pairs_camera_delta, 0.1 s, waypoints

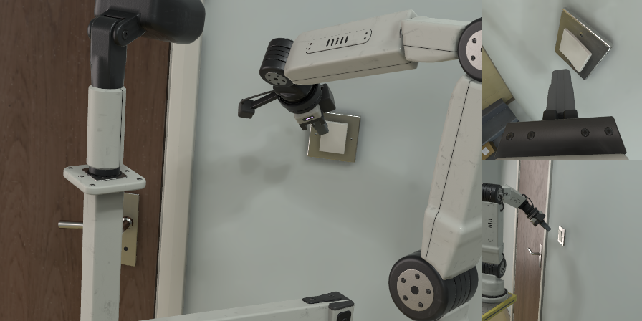R 134 -57 1339, 39 47 79, -11 -83 54, 0. Camera 1603, 8 -95 -29

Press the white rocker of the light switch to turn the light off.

position x=+13 y=+2 z=+12
